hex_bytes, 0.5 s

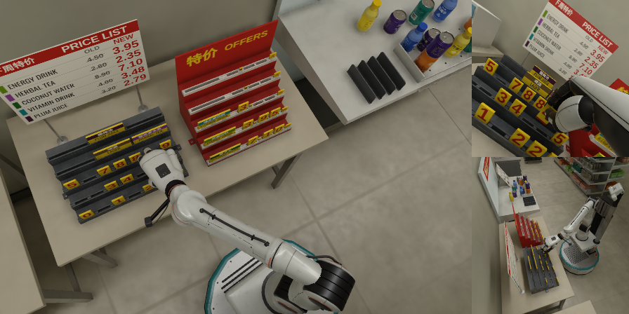R -173 1213 414, -22 92 33, -50 -39 77, 0, tips 26 73 169, 32 95 182, 5 89 182, -13 47 95, -28 47 89. Base. Camera 1353, 9 93 36, 100 -9 0

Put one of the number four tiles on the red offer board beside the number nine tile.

2F68105EC80D8217CDFFF7EB8537D9800800800800800800800800800800800800800800800
